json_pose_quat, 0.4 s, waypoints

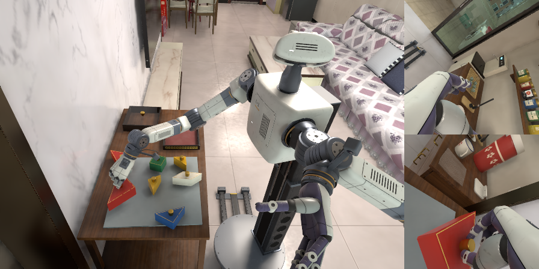R 698 -109 133, 32 -13 -94, 53 84 6, 7, tips 15 31 124, 17 61 125, 6 44 70, -10 38 59, -21 39 56. L 401 528 635, 99 11 -7, 13 -92 36, 96, tips 15 12 123, 21 -106 124, 4 -106 125, -13 -107 122, -28 -104 102. Base. Camera 611 708 1048, -25 -73 -63, -96 29 5
{"right": {"position": [0.698, -0.109, 0.133], "rotation": [0.175, 0.278, 0.944, -0.019], "gripper": 0.007, "thumb": [0.015, 0.031, 0.124], "index": [0.017, 0.061, 0.125], "middle": [0.006, 0.044, 0.070], "ring": [-0.010, 0.038, 0.059], "little": [-0.021, 0.039, 0.056]}, "left": {"position": [0.401, 0.528, 0.635], "rotation": [0.086, 0.712, 0.174, 0.675], "gripper": 0.096, "thumb": [0.015, 0.012, 0.123], "index": [0.021, -0.106, 0.124], "middle": [0.004, -0.106, 0.125], "ring": [-0.013, -0.107, 0.122], "little": [-0.028, -0.104, 0.102]}, "base": [0.000, 0.000, 0.000]}

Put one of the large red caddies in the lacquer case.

{"right": {"position": [0.639, -0.180, 0.168], "rotation": [0.169, 0.382, 0.908, -0.040], "gripper": 0.000, "thumb": [0.018, 0.060, 0.112], "index": [0.020, 0.034, 0.112]}, "left": {"position": [0.400, 0.528, 0.636]}}
